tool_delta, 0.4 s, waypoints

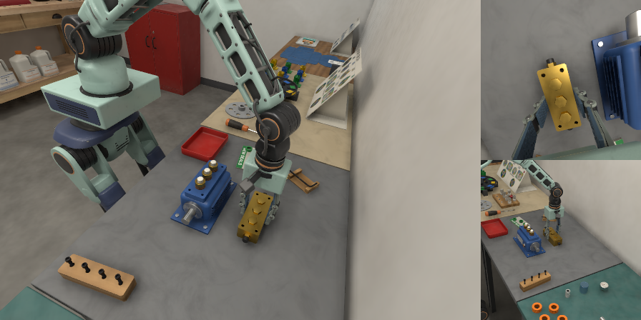R 96 508 391, 0 100 1, -93 0 37, 55. Base. Camera 541, 7 64 76, 99 -10 0

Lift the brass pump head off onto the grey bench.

R500500495500500500489 B500500500
